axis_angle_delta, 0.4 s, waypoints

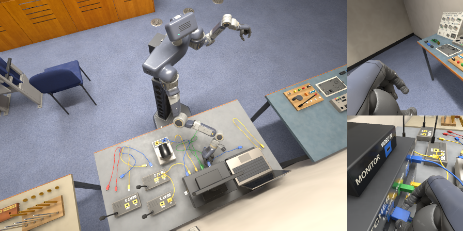R 563 -488 124, 44 -40 -80, -67 -74 1, 5, tips 14 33 123, 15 62 125, 7 44 64, -10 41 57, -21 41 52. L 411 472 475, 47 2 -88, -61 -72 -34, 14, tips 15 -27 124, 15 -67 125, 6 -43 74, -10 -40 66, -22 -39 60. Base. Camera 439 -821 1477, -20 38 -90, 88 47 0

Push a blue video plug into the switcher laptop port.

right position: 1.5 -0.3 0.0; rotation: -0.07 -0.56 0.82 0.6; gripper: 0.0; thumb: 0.5 3.1 -1.4; index: 0.6 -3.2 -1.6; middle: 0.0 0.1 -0.1; ring: 0.0 0.0 0.0; little: 0.0 0.1 -0.1
left position: 0.1 0.0 0.0; rotation: 0.67 0.71 -0.20 0.1; gripper: 1.4; thumb: -0.1 0.0 0.0; index: 0.0 0.0 0.0; middle: 0.0 0.0 0.0; ring: 0.0 0.0 0.0; little: 0.1 0.0 -0.1
